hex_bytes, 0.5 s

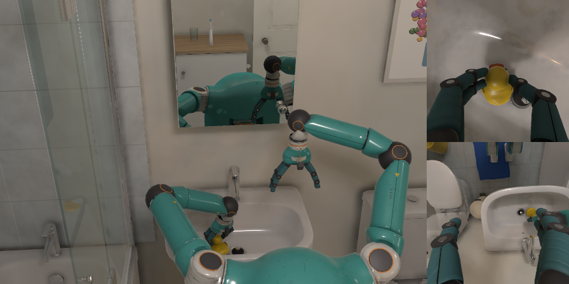R 251 892 1354, 0 100 0, -100 0 -5, 126, tips 0 -75 146, 12 74 147, -12 74 147. L -8 1243 1516, -18 91 37, 89 -1 46, 33, tips 0 25 145, 12 -24 146, -12 -26 147. Camera 1998, -1 47 88, 100 2 0

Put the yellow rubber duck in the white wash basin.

8008018008008008000008008008008008008008008008008137FA7EA800800800A6C800904836800731826800724829
